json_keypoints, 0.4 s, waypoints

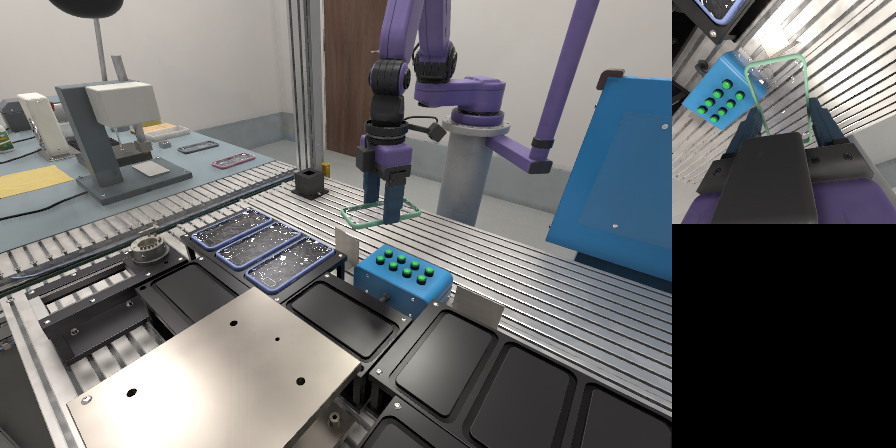R 302 313 108, 0 0 -100, 28 -96 -1, 69. Camera 420 839 387, -6 -86 -51, -100 7 0
{"arm": {"points": [302.4, 312.7, 228.0, 289.4, 356.0, 108.3, 314.5, 270.7, 107.8]}}

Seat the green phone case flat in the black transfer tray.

{"arm": {"points": [335.2, 392.3, 233.4, 341.3, 432.0, 113.7, 329.2, 354.0, 113.2]}}
